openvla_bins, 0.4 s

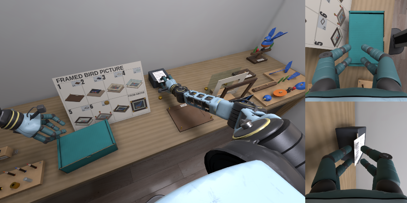R 77 -131 877, -34 -43 83, -12 -86 -50, 19, tips 19 -18 132, 19 18 131, -19 18 131, -19 -18 131. L -383 117 550, 43 38 82, 47 68 -56, 22, tips 19 19 131, 19 -19 131, -19 -19 131, -19 19 131. Base. Head -34 49. Camera 657, 0 -66 -75

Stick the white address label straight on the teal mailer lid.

127 126 131 128 128 128 44 128 128 128 128 128 128 128 128 128 128 128 128 128 128 128 128 128 128 51 128 128 128 128 128 128 128 128 128 128 128 128 128 128 128 128 128
